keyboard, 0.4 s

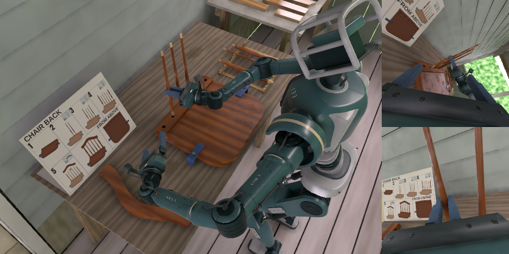R -85 1007 1012, -93 10 36, 36 2 93, 14. L -126 1005 731, -2 8 100, 57 -82 8, 110. Base. Camera 1951, 1 78 63, 100 -1 0

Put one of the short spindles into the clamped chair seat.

R> a3 f1 w1 x14
